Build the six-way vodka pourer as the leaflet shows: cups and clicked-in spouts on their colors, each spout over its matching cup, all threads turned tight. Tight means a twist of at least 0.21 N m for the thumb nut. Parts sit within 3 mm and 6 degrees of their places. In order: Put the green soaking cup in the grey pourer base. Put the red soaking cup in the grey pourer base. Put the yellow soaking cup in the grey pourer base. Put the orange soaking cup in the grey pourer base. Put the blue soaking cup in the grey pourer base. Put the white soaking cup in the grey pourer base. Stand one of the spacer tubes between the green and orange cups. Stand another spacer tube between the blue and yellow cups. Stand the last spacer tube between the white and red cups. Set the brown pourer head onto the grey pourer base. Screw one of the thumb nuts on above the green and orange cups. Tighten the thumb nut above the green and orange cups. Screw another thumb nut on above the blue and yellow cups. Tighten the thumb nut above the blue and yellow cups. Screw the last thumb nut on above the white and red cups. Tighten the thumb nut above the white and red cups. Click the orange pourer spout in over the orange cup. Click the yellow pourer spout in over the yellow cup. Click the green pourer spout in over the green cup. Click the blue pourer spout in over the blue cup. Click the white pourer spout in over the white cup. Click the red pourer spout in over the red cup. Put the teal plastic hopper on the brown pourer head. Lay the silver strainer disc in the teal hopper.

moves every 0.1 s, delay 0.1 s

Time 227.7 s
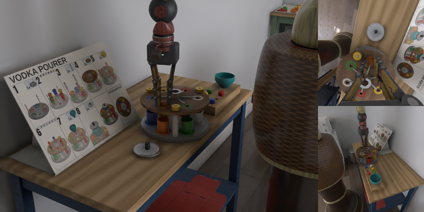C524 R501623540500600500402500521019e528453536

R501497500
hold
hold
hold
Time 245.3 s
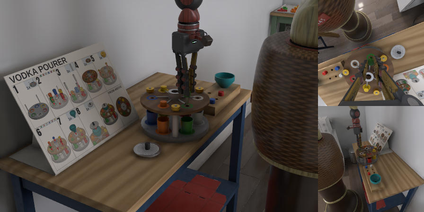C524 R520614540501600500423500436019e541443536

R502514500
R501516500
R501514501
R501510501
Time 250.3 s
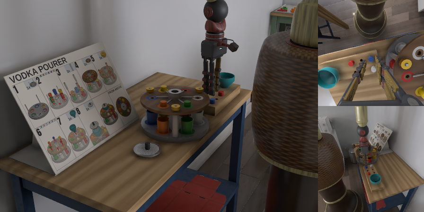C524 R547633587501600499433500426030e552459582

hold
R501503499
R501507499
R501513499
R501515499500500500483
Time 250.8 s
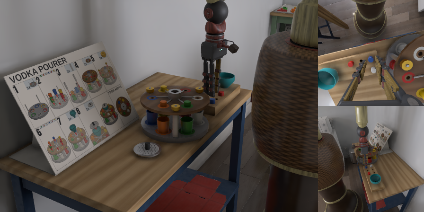C524 R547634587501600499433500426030e552461583

R501513499
R501508499
hold
hold
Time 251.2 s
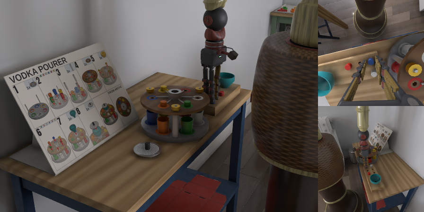C524 R547640587501600499433500426026e549466585

Re494502502
hold
hold
R500499500500500500490
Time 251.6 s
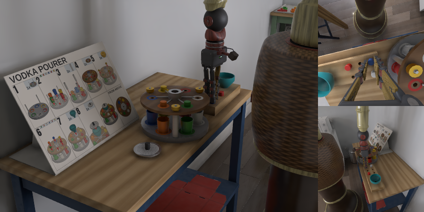C524 R547640587501600499433500426019e549467586

R501497499
R501491499
R500483499
R500472499500499500500
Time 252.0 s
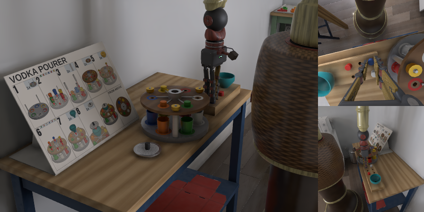C524 R547638587501600499433500426019e550464584

R499462498500498500500
R493455495500496500500
R485452490500494500500
R475455485500492500500
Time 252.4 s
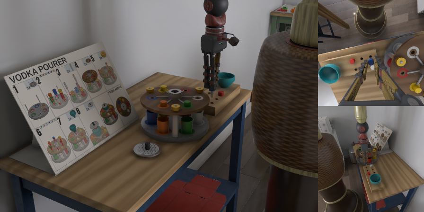C524 R545623586500600500436500423019e557448574

R467461481500491499500
R461469478500491499500
R456474477499492500500
R455480475499492501500
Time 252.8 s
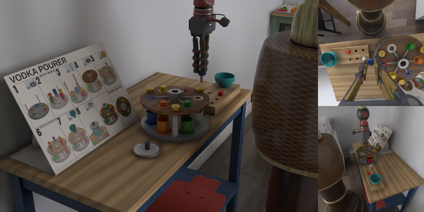C524 R533609580501600501445501417019e557440562

R454484474499491501500
R453489474499491501500
R452494474499492500500
R452500474499492500500
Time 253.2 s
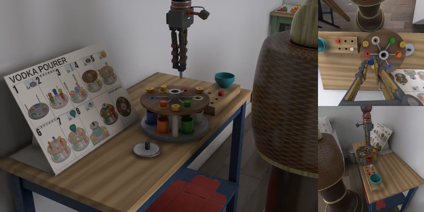C524 R512602568501600500456501410019e550438548

R453506474499491501500
R462515479499492501500
R474523485500494501500
R488524493500496501500
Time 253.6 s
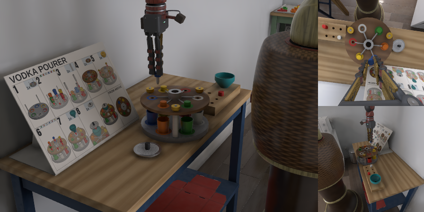C524 R495605559502600500466501406019e542443544

R496520498
R501511500
R502504500
hold
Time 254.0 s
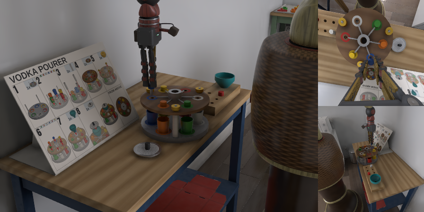C524 R492614557501600500469501405019e536450544

hold
R501499501
hold
R502499502
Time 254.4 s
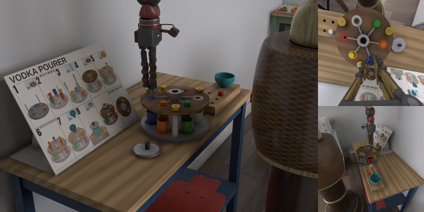C524 R492614557501600500469501405019e535450544

R502498503
R502498502
hold
hold
